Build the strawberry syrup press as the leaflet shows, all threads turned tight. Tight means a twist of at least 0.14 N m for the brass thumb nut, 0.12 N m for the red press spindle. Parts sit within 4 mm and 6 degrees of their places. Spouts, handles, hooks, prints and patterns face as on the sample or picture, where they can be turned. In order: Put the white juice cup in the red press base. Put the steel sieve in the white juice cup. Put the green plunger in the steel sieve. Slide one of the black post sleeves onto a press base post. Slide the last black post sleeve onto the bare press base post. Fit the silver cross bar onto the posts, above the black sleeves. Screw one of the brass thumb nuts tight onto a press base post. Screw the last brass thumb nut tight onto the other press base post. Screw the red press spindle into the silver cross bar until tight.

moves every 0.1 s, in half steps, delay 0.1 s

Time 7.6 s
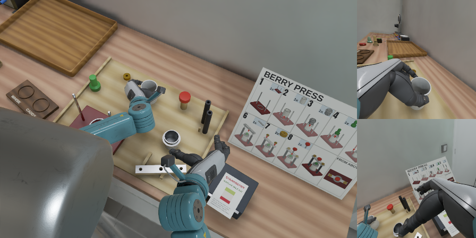C559 R519676333472560575595503533096t515488623i521606624m504606625e534690234 L484722410543564563583500444034t515488624i515423625m506456570e424683327

Lm500500497
hold
L500498500m500500497
L498480501
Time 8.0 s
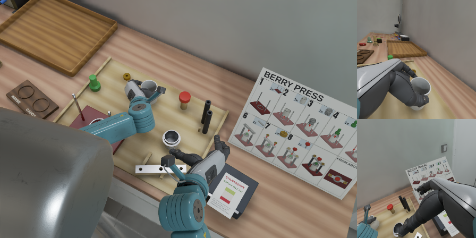C559 R519676333472560575595503533096t515488623i521606624m504606625e534690234 L484722410543564563583500444034t515488624i514423625m506456566e424683327

L495460497m500500497
L481448482e469508496
L464444464500498500500e455516487
L448446449501496502500m500499499e442520474
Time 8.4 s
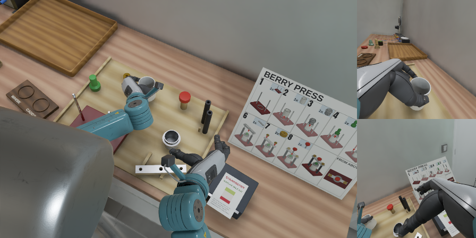C559 R519676333472560575594504533096t515488623i521606624m504606625e534689234 L481714408543564563583500444034t515488624i514423625m506456564e421684327

L436448438e432518475
L431448432500496500500e427514476
L430448430e432512472
L430448430500496500500e437508468
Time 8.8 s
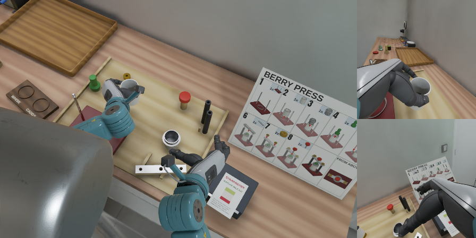C559 R519676333472560575594504533096t515488623i521606624m504606625e534690234 L466702393541565564584500446034t515488624i514423625m506455563e404689320

L429446432e438504467
L430446430501496502500e449506454
L430448430500496500500e465512426
L429454429500494500500e477514399
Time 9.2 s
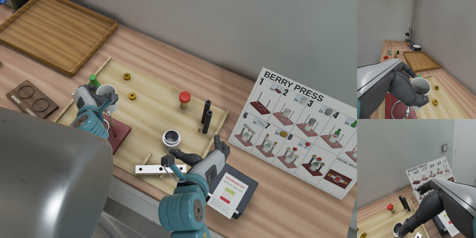C559 R519676333472560575594503533096t515488623i521606624m504606625e534689234 L453692380540565565585500448034t515488624i514423625m506455563e395689314

L429468432e478506388
L444514448501494502500e462494403
L464564467501494502500e453486433
L488592494500494500500e466490466
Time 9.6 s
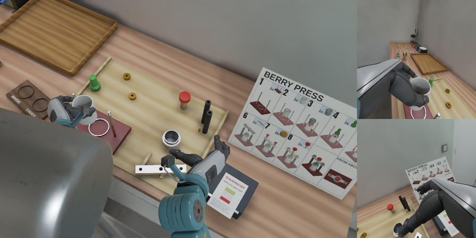C559 R519676333472560575594503533096t515488623i521606624m504606625e534689234 L440690368538565566587500451034t515488624i514423625m506455563e388690293

L505596513500496500500e491498492
L515580529e509504508
L519562534500498500500e519506518
L516542530
